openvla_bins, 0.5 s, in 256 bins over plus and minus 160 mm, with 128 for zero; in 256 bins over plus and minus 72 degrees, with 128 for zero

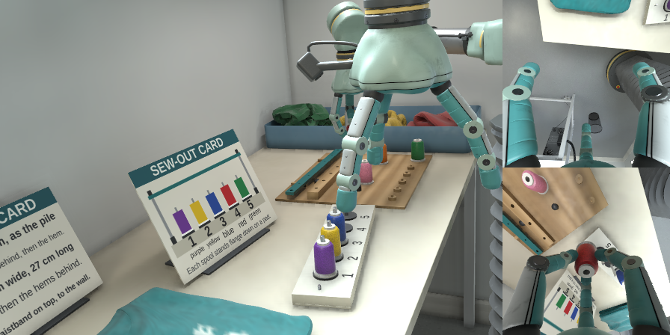R 236 -85 1236, 12 95 29, -2 30 -95, 31, tips 0 -23 146, 20 12 147, -22 12 146. L 155 7 551, 11 95 29, -12 -28 95, 142, tips 0 82 147, 71 -41 147, -71 -41 147. Camera 506, -11 -95 -29

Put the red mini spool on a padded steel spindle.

91 143 46 127 120 126 30 128 128 128 128 128 128 128 128 128 128 128 128 128 128 128 255 128 128 128 128 128 128 128 128 128
